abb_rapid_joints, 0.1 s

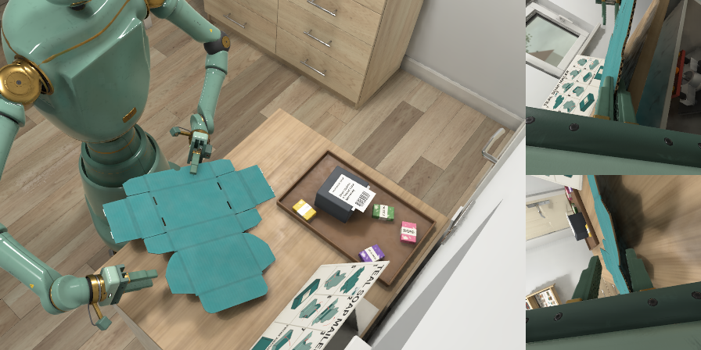R joints 60 67 -65 70 -48 62 -19, 576 -382 904, 48 75 -45, -22 -39 -89, 34. L joints 38 33 -83 95 -115 -34 92, 425 -29 823, 51 -85 11, -15 -22 -96, 3. Torso joints 289. Base. Camera 1039 -605 2061, -29 46 -84, 83 55 2
T_ROB_R: MoveAbsJ [60.0,66.6,-65.3,70.0,-48.4,62.0,-18.5], vmax, fine, tool0;
T_ROB_R: g_MoveTo 34.0;
T_ROB_L: MoveAbsJ [37.8,33.1,-83.5,94.9,-115.2,-33.8,92.3], vmax, fine, tool0;
T_ROB_L: g_MoveTo 2.6;
Set_torso [289.2];
Set_base [0.0,0.0,0.0];

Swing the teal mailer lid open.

T_ROB_R: MoveAbsJ [57.6,65.1,-64.1,68.6,-45.9,61.4,-22.4], vmax, fine, tool0;
T_ROB_R: g_MoveTo 37.0;
T_ROB_L: MoveAbsJ [40.4,33.7,-86.1,94.1,-116.6,-36.1,98.9], vmax, fine, tool0;
T_ROB_L: g_MoveTo 0.0;
Set_base [0.1,0.1,0.0];
